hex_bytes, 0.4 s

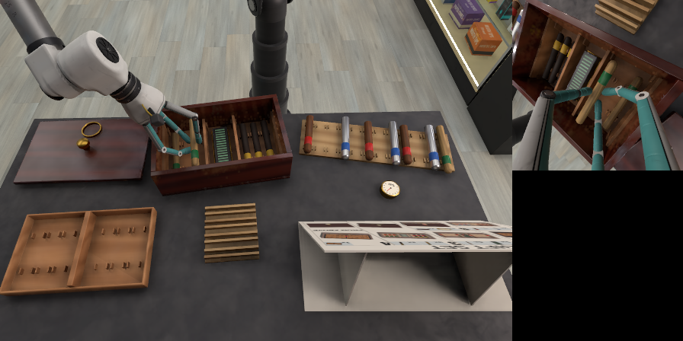R -173 613 465, 41 91 6, -90 41 -13, 21, tips 0 -18 199, 13 9 199, -13 9 199. Base. Camera 1541, -2 85 53, 100 2 0

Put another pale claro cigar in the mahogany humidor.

8008809207F78007FDF74800800800800800800800800800800800800
